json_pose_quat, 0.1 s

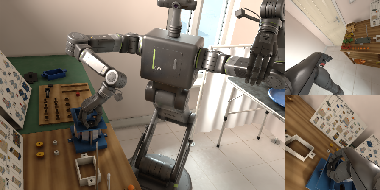R 514 -162 137, -3 -3 -100, 71 -70 0, 20, tips 15 29 124, 25 63 125, 7 65 125, -10 43 56, -22 42 51. L 420 397 477, 0 0 -100, -100 0 0, 96, tips 15 12 123, 21 -106 124, 4 -106 125, -13 -107 122, -28 -104 102. Base. Camera 1345 381 816, -82 -32 -47, -40 91 8
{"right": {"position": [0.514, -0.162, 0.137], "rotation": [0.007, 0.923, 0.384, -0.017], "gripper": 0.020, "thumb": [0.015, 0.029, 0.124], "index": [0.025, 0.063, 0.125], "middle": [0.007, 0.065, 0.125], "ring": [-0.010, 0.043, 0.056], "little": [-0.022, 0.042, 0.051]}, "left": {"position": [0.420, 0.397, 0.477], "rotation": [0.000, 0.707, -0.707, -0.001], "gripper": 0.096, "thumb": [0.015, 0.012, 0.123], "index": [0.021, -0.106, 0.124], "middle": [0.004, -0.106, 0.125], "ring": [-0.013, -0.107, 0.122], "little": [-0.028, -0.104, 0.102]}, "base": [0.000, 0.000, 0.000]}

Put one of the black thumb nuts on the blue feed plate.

{"right": {"position": [0.514, -0.162, 0.136], "gripper": 0.022, "thumb": [0.015, 0.027, 0.125], "index": [0.024, 0.065, 0.125], "middle": [0.007, 0.066, 0.125], "little": [-0.021, 0.041, 0.052]}, "base": [0.000, 0.000, 0.001]}
